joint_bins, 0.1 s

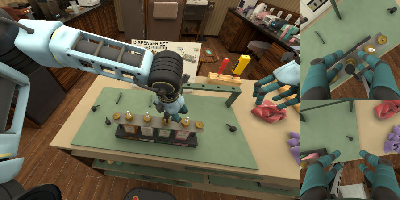R joints 133 68 -117 101 -72 101 -49, 441 -352 258, 0 0 -100, -16 -99 0, 43, tips 18 -30 131, 19 30 131, -19 30 131, -19 -30 131. L joints 119 20 -101 116 -85 70 -31, 398 -33 199, 30 -16 -94, -60 -80 -5, 32, tips 19 25 131, 19 -24 131, -19 -26 131, -19 26 131. Torso joints 698. Base. Camera 132 9 546, 66 9 -74, 13 -99 0

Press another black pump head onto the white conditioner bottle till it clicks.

128 128 128 128 128 128 128 99 128 128 128 128 128 128 128 128 128 128 128 128 128 128 128 128 128 128 128 76 128 128 128 128 128 128 128 128 128 128 127 128 128 128 128 128
